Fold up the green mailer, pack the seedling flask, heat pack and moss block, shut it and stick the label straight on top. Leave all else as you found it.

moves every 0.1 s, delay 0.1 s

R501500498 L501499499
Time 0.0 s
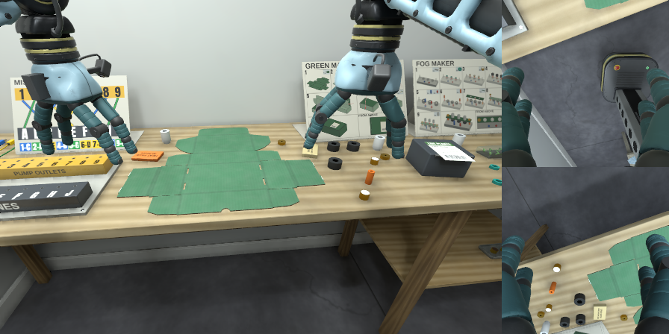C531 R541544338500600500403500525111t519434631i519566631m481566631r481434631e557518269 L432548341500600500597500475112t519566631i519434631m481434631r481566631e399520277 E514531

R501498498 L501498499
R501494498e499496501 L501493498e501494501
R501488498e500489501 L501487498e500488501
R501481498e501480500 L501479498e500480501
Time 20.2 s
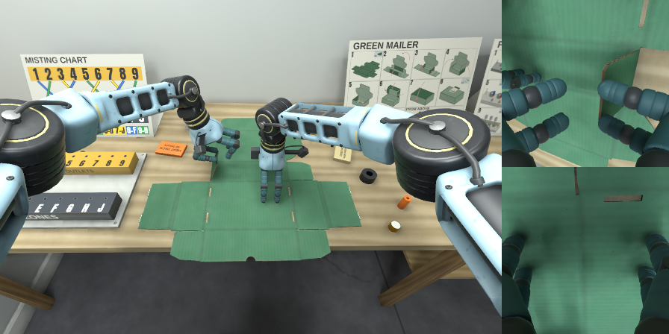C548 R513638358499600501500501400111t519434631i519565631m481565631r481433631e558557302 L483628368531595500405531499023t519516607i519477609m481477609r481522609e434554302 E500548

Ri500494502 L519535500500500516500t500512504r500501500
Rr500504501 L517523500501500511500t500503500
L512517500501500507500t500498498
Rr500503501 L508512500t500497498
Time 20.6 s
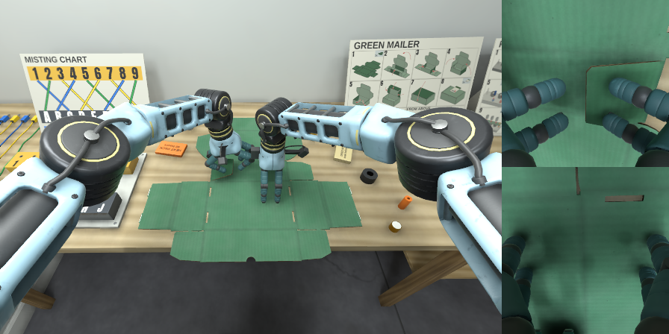C548 R513638358500600501500501400111t518435631i519566631m481566631r481434631e559557302 L488638367516599500401516499033t519526610i519477609m481477609r481524609e449561301 E500548

Rt500501501 Lt500497499
L501502499
Rm500495503 L494492500500500502500
L486483500500500503500
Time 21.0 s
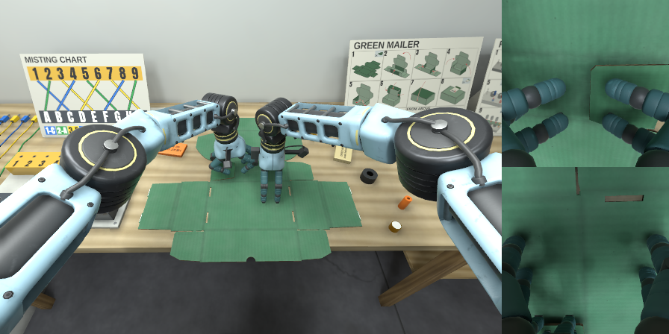C548 R513638358500600501500501400111t518435632i519566631m481566631r481434631e559557302 L489639367514599500401514499030t519523609i519477609m481477609r481524609e450562301 E500548

Rt500501500i500493503 L473477500500500503500
L462476499500500502500
L457481499
Rt501500500 L460487499
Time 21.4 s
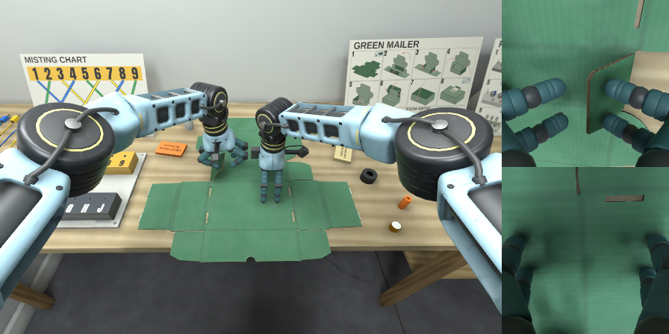C548 R513638358499600501500501400111t518435631i519566631m481567631r481434631e559557302 L478632367511599501401511499030t519523609i519477609m481477609r481524609e439553302 E500548

Rm500494502 L473493499
Rr500502502 L486497500
hold
Rt500499500i500493503
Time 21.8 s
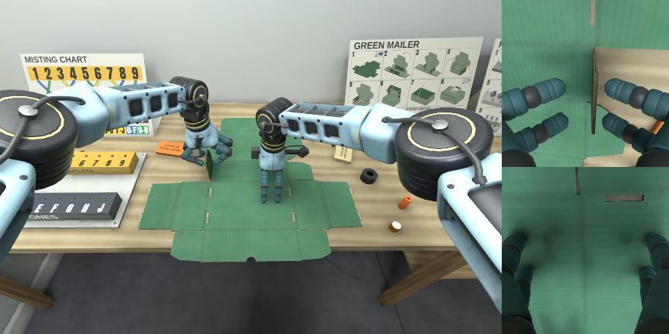C548 R513638358500600501500501400111t519434631i519566631m481566631r481434631e559557302 L471630367511599500401511499030t519523609i519477609m481477609r481524609e434551302 E500548

hold
Rr500503501
Rt499500500m500495501
Rr500503500
Ri500493502 L500502501
hold
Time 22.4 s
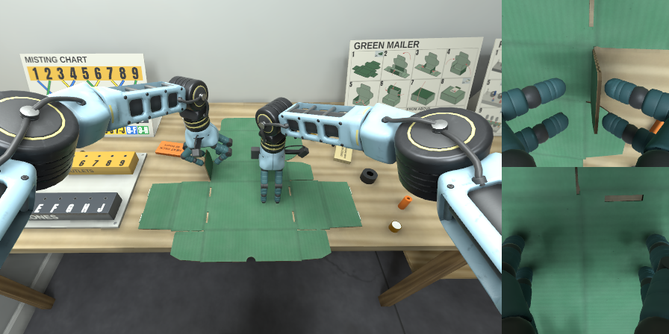C548 R513638358500600501500501400111t518434631i519566631m481566631r481434631e559557302 L471630367511599500401511499030t519523609i519477609m481477609r481524609e434551302 E500548

hold
hold
Rm500495502 L501493500t500504503i500496503m500496503r500503503
L500486498500501501500t500515511i500488510m500488510r500512510
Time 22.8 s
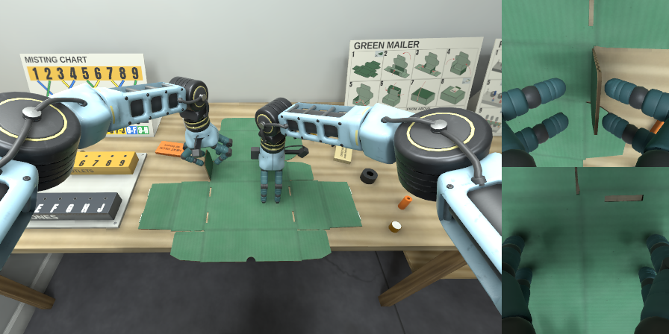C548 R513638358500600501500501400111t518434631i519566631m481566631r481434631e559557302 L472629367511599500401511499033t519525611i519475610m481475610r481525610e434551302 E500548

L499479493501504502500i500488510m500488510r500512510
L498476486502508503500i500489508m500489508r500512508
Rm500495503 L497480476503514504500e474475492
L497485469504518505500
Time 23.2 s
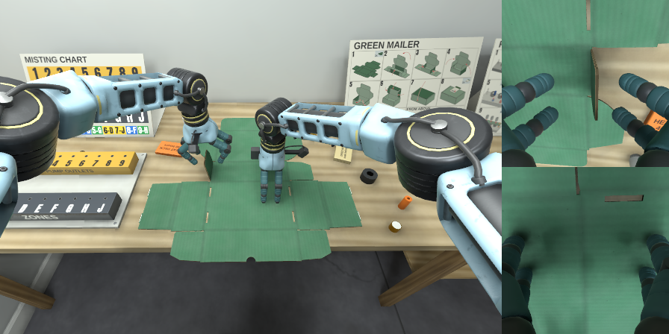C548 R513638358500600501500501400111t518434631i519566631m481566631r481434631e559557302 L471622363508600502401508507058t519537620i519464619m481464619r481537619e429544300 E500548

L496490464505521505500i500498501m500498501
Rt500499499i500493503 L496493463505522506500
L496494462505522506500
L495495462505522507500e476486487
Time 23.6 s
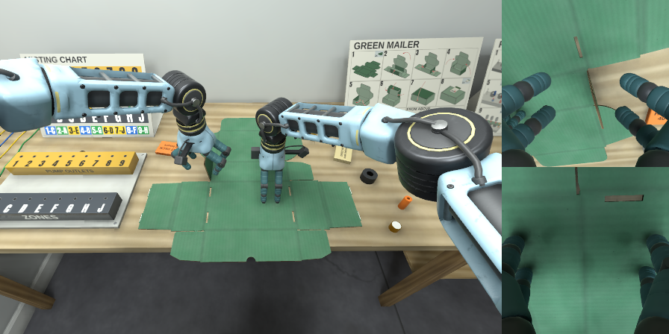C548 R513638358499600501500501400111t518434631i519566631m481566631r481434631e559557302 L469619350502600508406499534059t519538620i519462620m481462620r481538620e420535296 E500548

L496494462505522506500e476489487
Rm500495502r500502502 L496495462505522506500
L498496462505523506500
L501499463505523507500
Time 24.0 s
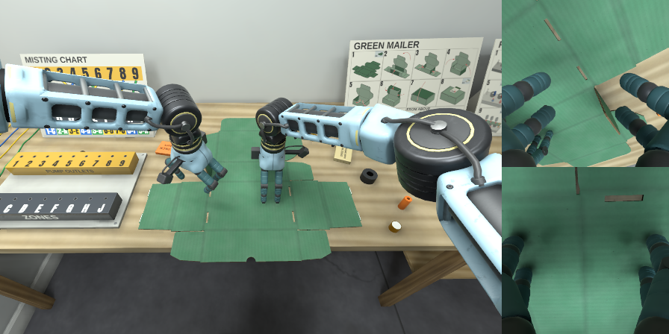C548 R513638358499600501500501400111t518434630i519566631m481566632r481433631e559557302 L468618337498599516419489557060t519538620i519462620m481462620r481538620e412531291 E500548

Rt501500500r500503501 L507503464505522507500
Rt501500501 L513508466505522507500e499501500
L517511466505522506500e504503503
L519512467506522506500e509504506
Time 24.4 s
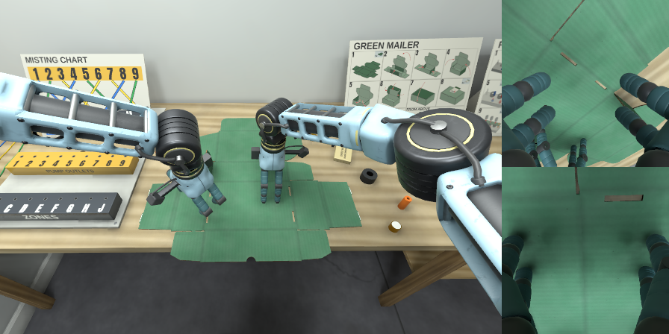C548 R513638358499600501500501400111t519434631i519566631m481566632r481434631e559557302 L471619327495597522435480573060t519538620i519462620m481462620r481538620e411530290 E500548

Rm500495501 L520512467506522506500
L520512467506522506500
L520513467505522506500
Rt499500500 L519513468505522506500
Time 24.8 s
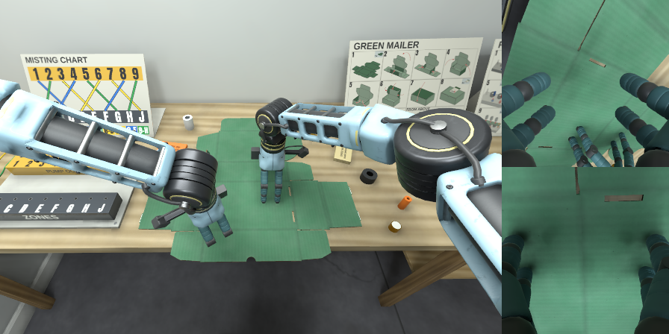C548 R513638358500600501500501400111t519434631i519566631m481566631r481434631e559557302 L478623316495595531457470585060t519538620i519462620m481462620r481538620e417529293 E500548

L520515470505522506500
Rm500496502 L520517474506522506500e531504511
L520520478506521506500e535506511
Rt500501499 L519521483505520505500e535508509
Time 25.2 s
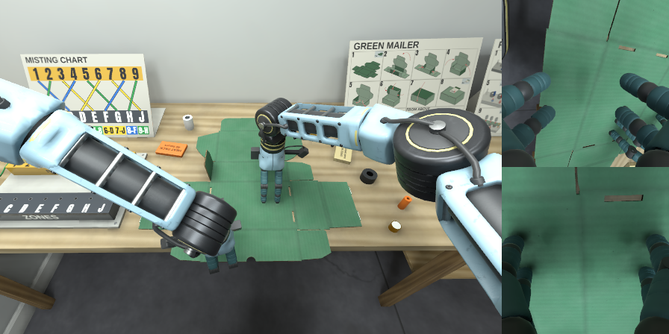C548 R513638358500600501500501400111t519434631i519566631m481566631r481434631e559557302 L484629307497592538482462591060t519538620i519462620m481462620r481538620e427531297 E500548

Rr500503500 L515518488504516504500e527509507
Ri500494502 L511513492503512503500
L506507496
Rr500503501
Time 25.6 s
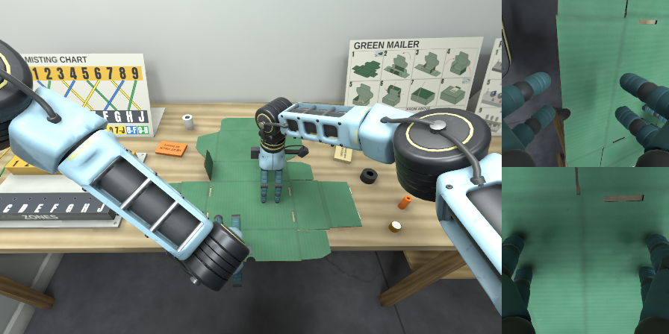C548 R513638358500600500500500400111t519434630i519566631m481566631r481434630e559557302 L488633303499591543499457590060t519538620i519462620m481462620r481538620e435533298 E500548

Rt500500501
hold
hold
hold
Rr500503502 L500509503
